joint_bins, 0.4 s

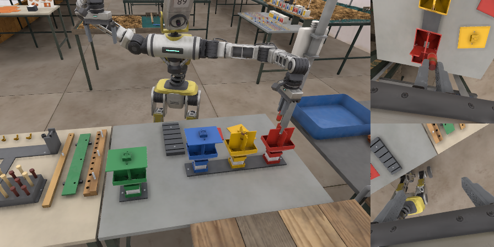R joints 167 56 -125 101 -46 115 -138, 301 -300 1317, 0 0 -100, 0 -100 0, 110. L joints 109 69 -98 62 92 -102 -80, 448 545 1108, 0 -1 -100, -96 -28 0, 15. Torso joints 467. Base. Camera 1302 199 1651, -79 -8 -61, -12 99 3

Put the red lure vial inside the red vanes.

128 128 128 128 128 128 128 255 112 119 129 99 128 141 108 23 128 128 128 128
